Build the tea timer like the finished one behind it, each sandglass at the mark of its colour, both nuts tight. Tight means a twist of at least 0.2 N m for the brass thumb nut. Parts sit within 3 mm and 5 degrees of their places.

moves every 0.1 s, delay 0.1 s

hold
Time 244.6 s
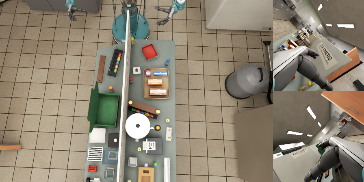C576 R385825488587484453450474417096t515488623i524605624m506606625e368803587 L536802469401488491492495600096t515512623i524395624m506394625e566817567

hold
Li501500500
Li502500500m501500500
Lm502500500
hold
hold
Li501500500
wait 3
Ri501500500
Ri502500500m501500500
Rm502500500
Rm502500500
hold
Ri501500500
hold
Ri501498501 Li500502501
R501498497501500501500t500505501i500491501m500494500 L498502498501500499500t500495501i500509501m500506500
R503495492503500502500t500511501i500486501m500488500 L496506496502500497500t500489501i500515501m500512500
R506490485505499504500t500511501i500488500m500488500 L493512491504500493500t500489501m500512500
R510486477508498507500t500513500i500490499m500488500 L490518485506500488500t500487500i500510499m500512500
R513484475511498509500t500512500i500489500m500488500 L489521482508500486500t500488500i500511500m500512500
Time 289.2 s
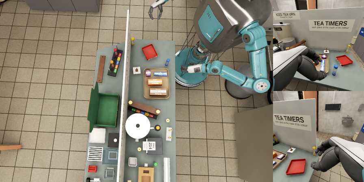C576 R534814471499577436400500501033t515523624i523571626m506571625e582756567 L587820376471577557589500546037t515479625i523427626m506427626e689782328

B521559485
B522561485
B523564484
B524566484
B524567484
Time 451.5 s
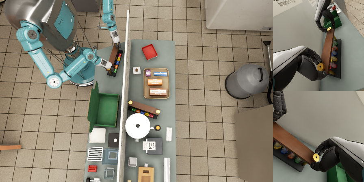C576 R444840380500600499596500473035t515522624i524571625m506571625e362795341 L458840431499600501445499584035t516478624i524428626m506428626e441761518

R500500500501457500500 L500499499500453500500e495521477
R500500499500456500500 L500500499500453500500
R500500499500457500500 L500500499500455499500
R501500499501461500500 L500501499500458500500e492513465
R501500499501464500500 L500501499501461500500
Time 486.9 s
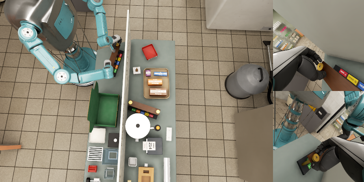C576 R444840380500600501481499598034t515522625i524571625m506572625e386776344 L459840430500600500449500414034t515478624i524428626m506429625e424778475

R500501500 L500500500
L500500500500500500500
hold
Rt500503500m500499500 Lt500498500i500502500m501501500
Rt500506500i500496500m500495500 Lt500494500i500506500m501505500
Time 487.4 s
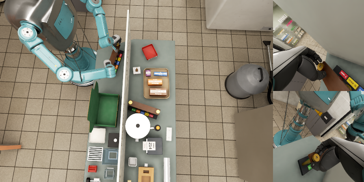C576 R444840380500600500474500597034t515522625i524571625m506572625e387776345 L459840430500600500455500411034t515478624i524428626m506429625e424778474

R500500500500501500500t500506500 L500500500500501500500
Rt500505500i500496500m500495500 Lt500495500i500506500m500505500
Rt500505500i500496500m500495500 L501500500500501500500t500496500i500506500m500501500
R500500500500501500500t500504500i500496500m500495500 L500500499500501500500t500496500i500506500
R500500500500502500500t500499500i500496500m500499500 L500500499500502500500t500496500i500500499
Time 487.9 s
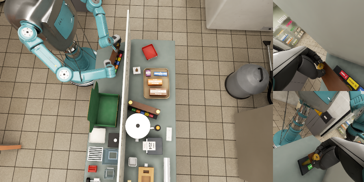C576 R444840380500600500475500597022t515529625i524566625m506566626e387776345 L459840430500600500453500411022t516471624i524436626m507433626e424778475

R500500500500503500500t500502499i499500500m500498499 L500500499500503500500t500497499i500503499m500503499
R500500499500504500500t500508498i499498499m500496498 L500500500500504500500t500492498i499507498m499507498
R500500499500508500500t501515496i499496498m500493497 L500500500500508500500t501487496i498510498m499509497
R500500499500513500500t501515496i499494498m499492497 L499500500500513500500t501486496m499509497e508498512
R500500500500521500500 L499500499500521500500t501485495i499509497m500509497
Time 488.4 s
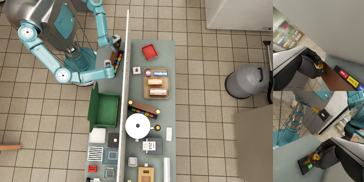C576 R444840380500600499485500599019t515531624i524565625m507565626e385776343 L459840430500600500445500416018t516469624i524438626m506435625e425778477

R500500500500528500500e479497482 L499500499500528500500
R500500500501532499500m500492497 L499500500500533500500t500486496
R500499500501534499500 L500500500500534500500i498509497
R500499500500533500500 L500500500500533501500
R500500500500532500500 L500500500500531501500e512490527
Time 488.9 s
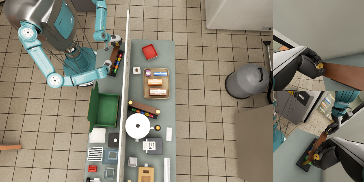C576 R444840380500600500537500593019t515531624i524564625m506565625e374775335 L459840430500600500410501456017t516469624i524438625m506435625e432777489

R500500500501531500500 L500500500500530500500
R500499500501530500500t502515495i499494498m500492497 L500500500500530500500
R500500500500530500500 L500500500499530500500
R500500500500532500500i499493498 L501500500499532500500e508488527
R500500500500535500500 L501499500500535500500
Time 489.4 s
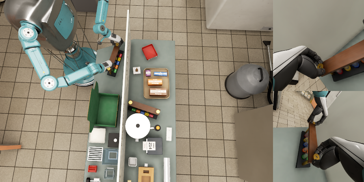C576 R444841380500600499580500561018t515531624i524564625m506565625e366773330 L459840430500600500400500510017t516469624i524439625m506436625e437772502

R500500500500538500500 L501500501500537500500
R501500500500541500500 L501500501500539500500t499485495i499507498m500507497e505484525
R501499500500542500500 L501500501500541500500
R501499500500540499500 L501500501500540501500
R501499500500538499500 L501500500500537501500
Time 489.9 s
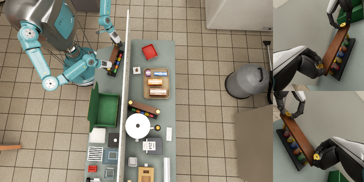C576 R443840380499600500600501496018t515531624i525564625m506565625e364780332 L459840431500600500430500572017t517470624i524439625m506436625e440765515

R501499500500533499500e514515516 L501500500500532500500e504474496
R501499500500528500500 L501500500500528500500
R501499499500524500500 L502500500500524500500e502480489
R501499499500522500500 L503500500500522500500e500500497
R500500500500521500500 L502500500500521500500t497485496e498519506
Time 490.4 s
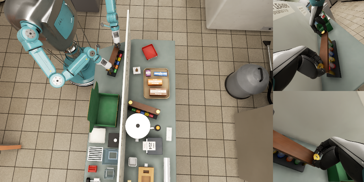C576 R444840380500600500584500446018t514531624i525564625m507564625e370788341 L459840431500600500475500597017t517469624i524439625m506436625e442753514

R500500500500521501500 L501500500500521500500
R500500500499521501500 L501500500500522500500
R500500499499518500500 L501500499500519500500
R499500499500511500500t505515496 L500500500500511501500
hold
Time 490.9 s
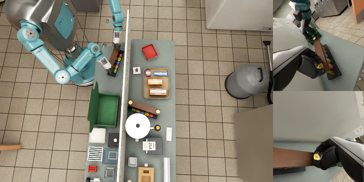C576 R444840380500600500561500421018t513531624i525564625m507564625e376793348 L459840431500600500510500600017t517470625i524439625m506436625e440763515

L500500499500501500500t495485495m500506498
hold
Rt504513497i498495499m499493498 Lt496487496i499507498m500505498
R501499499500499500500t502506499i499498500m500497499 L500500499500500500500t498495498i499503499m500502499
R501499499500498500500t500499500i500501500m500501500 L500500499500499500500t501500500i500499500m500500499
R500500499500495500500 L500500499500494500500t500501500m500499500
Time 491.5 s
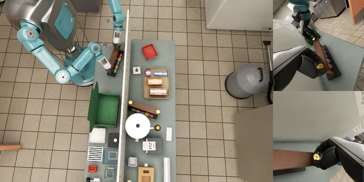C576 R444840380500600500559500420018t514531624i525564625m506564625e376794349 L459840431500600500511500599018t517470625i524439625m506436625e440764515

R500500499500490500500t500499500i500502500m500502500 L500500500500489500500t500501500i500498500m500498500
R500500500500485500500t500499500i500502500m500503500 L500500500500483500500t500502500i500497500m500497500
R500500500500481500500t500496500i500505500m500505500 L500500500500479500500t499504500i500495500m500495500
R500500500500479500500t501493499i500505500m500505500 L499500500500477500500t499506500i500492500m500493500e503483497
R500499500500477500500t501493499i499504500e489487482 L498500500500476501500t498505500m500496501e499503506
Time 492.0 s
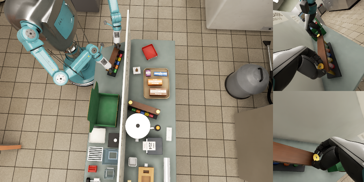C576 R444840380500600500574500433025t514527625i525567625m506568625e373792345 L460840431501600500488500599025t518473625i524435625m506433625e441757515

R500499500500476500500t501497500 L499500500500473501500t498503500
R500499500500473500500 L501499500500469500500
R499500500501469500500 L501499499500465499500t499500500
R499500500501466500500 L501499499500461499500
R500500499500463500500 L501499499499458500500
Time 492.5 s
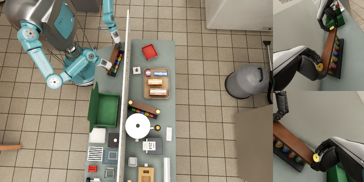C576 R444840380500600500597500474034t515522625i524571625m506571625e366785336 L459840431500600501441499581035t515478625i524429626m507429626e440764518

R500500499500461500500e494477486 L500499499499456500500e495518478
R500500499501460500500 L500500500500454500500
R500500499501461500500 L500500500501455499500
R501500499500462500500 L500501500501458500500e492513465
R501499500500465500500 L500501500500461500500
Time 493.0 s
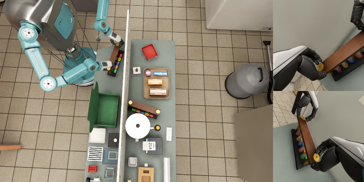C576 R443840380500600500591500542034t515522625i524571625m506571625e364774330 L459840430500600500401500516034t515478625i524429626m506429626e437775507

R501500501500467500500 L500501500500464500500e492504467
R500500501501468500500 L500501500501465500500
R500500500501469500500 L500500499501466500500
R500501500500468500500 L499501499500465500500
R500501501500466500500 L500501500500464500500
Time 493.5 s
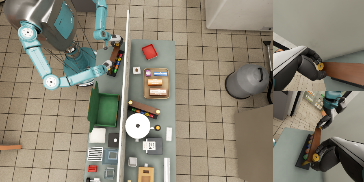C576 R444840379500600500553500585034t515522625i524571625m506571625e370772332 L459840430500600500412500452034t515478625i524429626m506429626e431778490

R500500501500470500500 L500501500500468500500e486500470
R500500500500476500500 L500501500501475500500
R500500500499486500500 L500500500501485499500e495494485
R500500501500494500500 L500500500500494500500
R500500500
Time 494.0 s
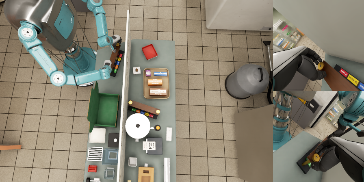C576 R444840380500600500509500600034t515522625i524571625m506571625e379775338 L459840430500600500446500416034t515478625i524429626m506429626e425779477

L500500500500500500500
hold
hold
Rt500506500i500497501m500495500 L501500500t500494500i500505500m500506500
L501501500
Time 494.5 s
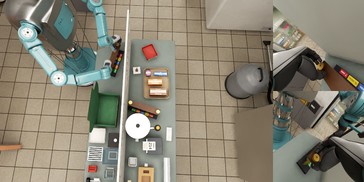C576 R444840380500600500508500600034t515522625i524571625m506571625e379775338 L459840430500600500447500415034t515478625i524429626m507429626e425778476

Rt500506500i500496500m500495500 Lt500494500i500506500m500506500
Rt500505500i500493500m500495500 Lt500494500i500506500m500506500
Rt500505500i500493500m500495500 Lt500495500i500501500m500501500
Rt500505500i500494500m500500499 L500500499t500495500m500500499
R500501499t501507498i499496498m500496498 Lt500493498i499505499m500505498
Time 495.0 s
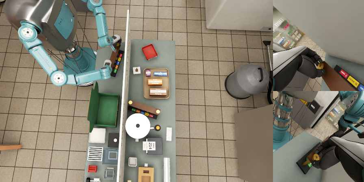C576 R444840380500600500508500600021t515529625i524565626m506565626e379775338 L460840430500600500447500415021t515470625i524434626m507435626e425778476

R500501499t502520492i498491496m499490495 Lt502481493i498513496m499513495
Rt504530487i497485494m499484493 Lt503469486i497520493m499519492
Rt503524491i498487496m499487495 Lt504467484i497520493m499520491
Lt504467484
R500500500500501500500i498487496 L500499500500501500500
R500500500500507500500t503525490m500488495 L500499500500507500500
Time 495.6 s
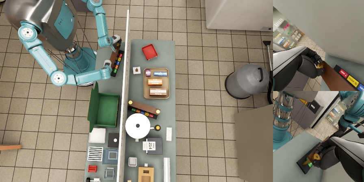C576 R444841380500600500508500600017t515532624i524564625m505564625e379775338 L459841430500600500447500415016t515467624i525436625m506436625e425778476

R500500500500514500500i497486495 L500499500500514500500
R500500500500518500500t503527489m500487495 L500500499500518500500
R500500500500518500500t505530487i497484494m500485494 L501500499499517500500
R500500500500511500500t507533485i497483494m500484493 L501500499499511500500
hold
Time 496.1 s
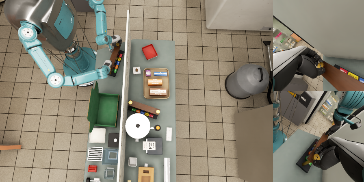C576 R444841380500600500530500595016t512532624i524563625m505564625e374775335 L459841430500600500430500429016t518467624i525436625m506437625e428779482

R501500500500501500500m500483492
hold
Lt499468485i496519493
R501500500500504500500 L500500499500504500500
R500500500500511500500e494494495 L500500499500511500500
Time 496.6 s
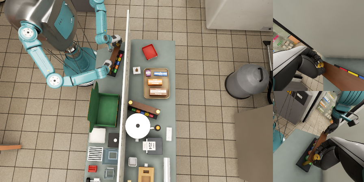C576 R444840380500600500534500594016t511532624i524562625m505564625e374775334 L459841430500600500427500432016t518467624i525436625m506437625e429779483

R500500500500516500500t509533485 L500500499500517500500
R500500500499518500500 L500500499500519500500
R500501500500515500500 L500500499500515501500
R501500499
hold
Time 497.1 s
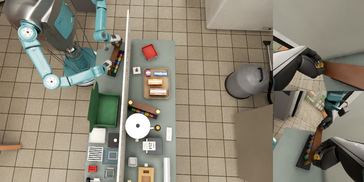C576 R444841380500600500556500583016t512532624i525562625m505563625e370772332 L459841431500600501412500452016t518467624i525436625m506437625e431778489

Rt510533485m500484493 Lt498468485m500517492
hold
L500500498499502500500
L500500498499510500500
Ri496483493 L500500498500518500500e508493514
L500500498500523500500
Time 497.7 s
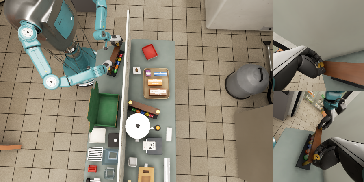C576 R444841380500600500556500583016t513532624i525563625m506564625e370772332 L460841431500600500408500460016t518467624i525436625m507437625e432777491

L500500498500523500500
L499500498499515500500t497468485
hold
hold
L499500498500501501500
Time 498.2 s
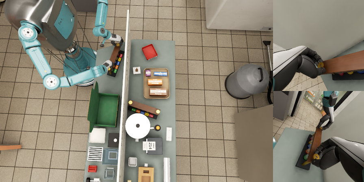C576 R444841380500600500556500583016t517531624i524563625m506562625e370773331 L460841431501600500401501484016t518467624i525436626m507437625e435775498

hold
Lt496468485
hold
R500500501
hold
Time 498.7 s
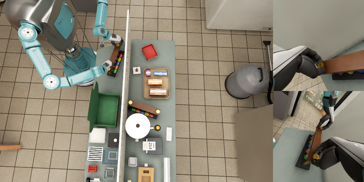C576 R444841379500600500556500583016t518531624i524563625m506562624e370772331 L460841430500600500401500484016t517467624i526436625m507437625e435775498

Rt504534484i497482493m500487494
hold
L499500499500505500500
L499500499500512500500
Rt503534484 L500499500500517500500
